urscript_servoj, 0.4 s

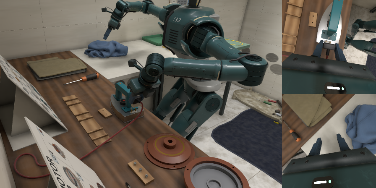R joints 104 75 -94 127 -107 79 58, 448 -312 183, 49 -5 -87, -9 -100 0, 50. L joints 109 98 -111 118 -71 69 -50, 356 358 106, 20 -46 -87, -91 -41 1, 37. Torso joints 355. Base. Camera 494 1134 558, -17 -86 -48, -98 17 4
servoj([1.8212, 1.3157, -1.6482, 2.2131, -1.8608, 1.3851, 1.0142]) # right
rq_move(139) # right
servoj([1.8973, 1.7180, -1.9440, 2.0643, -1.2401, 1.1990, -0.8685]) # left
rq_move(170) # left
set_torso([0.355])
set_base([0.000, 0.000, 0.0000])

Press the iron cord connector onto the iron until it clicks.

servoj([1.8639, 1.6675, -1.9718, 2.0799, -1.2749, 1.1188, -0.8266]) # left
rq_move(208) # left
set_base([0.000, 0.000, 0.0003])
